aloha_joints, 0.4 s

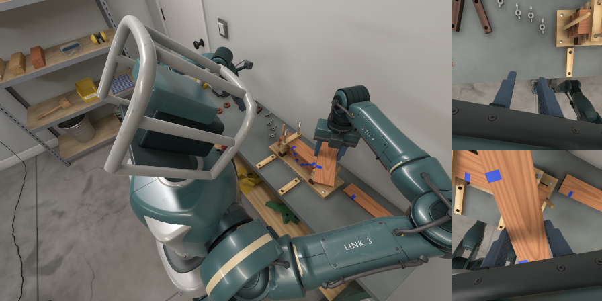R joints 111 27 -98 95 -71 91 31, 453 -86 202, -1 0 -100, 58 -81 0, 53. L joints 115 75 -91 128 -80 92 39, 374 280 217, 25 -7 -97, -26 -97 0, 34. Torso joints 404. Base. Camera 6 -294 750, 27 59 -76, 84 -53 -11
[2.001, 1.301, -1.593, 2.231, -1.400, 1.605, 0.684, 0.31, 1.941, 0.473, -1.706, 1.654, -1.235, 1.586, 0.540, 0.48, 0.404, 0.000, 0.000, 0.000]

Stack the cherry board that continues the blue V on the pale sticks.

[2.001, 1.302, -1.593, 2.231, -1.400, 1.605, 0.684, 0.31, 1.875, 0.286, -1.651, 1.446, -1.278, 1.615, -0.073, 0.40, 0.404, 0.000, 0.000, 0.000]
